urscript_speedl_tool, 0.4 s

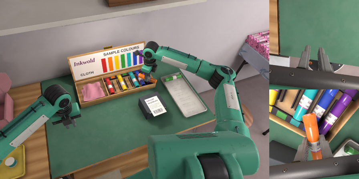R 112 827 755, 1 100 -1, 45 1 89, 25. L -251 750 390, 0 100 -1, 93 0 37, 18. Camera 913, 3 78 62, 100 -4 0

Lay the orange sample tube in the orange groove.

speedl(in_tool([0.214, -0.167, 0.003, -0.01, 0.01, 1.06]), a=5) # right
rq_move(255) # right
speedl(in_tool([-0.001, -0.002, 0.000, 0.00, 0.00, 0.00]), a=5) # left
rq_move(213) # left
